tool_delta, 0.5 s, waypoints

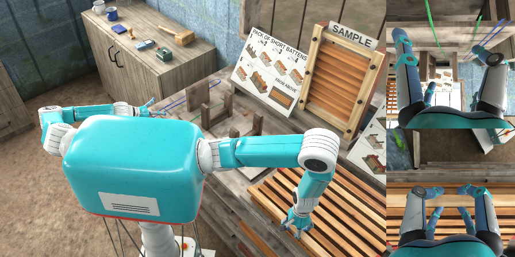R 311 1206 643, 0 100 0, 13 0 99, 41, tips 0 -25 121, 25 0 122, 0 29 122, -29 0 122. L -252 1161 1239, 61 64 47, -79 54 30, 100, tips 0 57 123, 90 0 114, 0 -57 123, -90 0 114. Base. Camera 2093, -4 71 70, 100 6 0

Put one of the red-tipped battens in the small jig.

R477574456500500500485t500509497i487498495m502486495r514498495 L500500500500500500499t500500500i504500496m500500500r496500497
